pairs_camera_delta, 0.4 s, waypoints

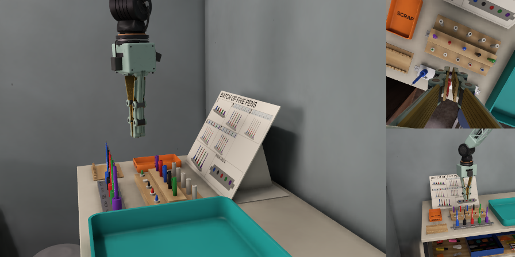R -159 1 1070, 2 97 22, 53 18 -83, 7. Camera 1223, -1 -98 -21

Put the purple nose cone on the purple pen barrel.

position x=-31 y=+21 z=-109 rotation rx=-0.8 ry=-9.7 rz=-1.8 grip=+1
